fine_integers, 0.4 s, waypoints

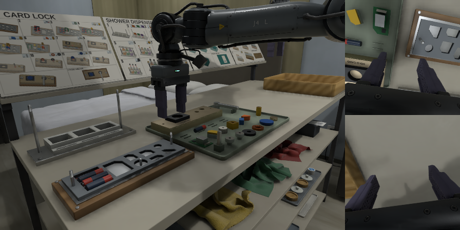R 428 -346 222, 0 0 -100, 0 100 0, 94. L 388 381 105, 0 0 -100, 0 100 0, 59. Base. Camera -42 778 271, 70 -65 -29, -69 -73 -3
42833,-34564,22156,-5,-31411,8,9400,38835,38098,10543,45,-31379,-69,5894,0,0,0

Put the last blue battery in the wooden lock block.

42820,-34553,22151,-5,-31416,1,9400,39432,26404,9896,28,-31377,11,5894,-6,-3,0
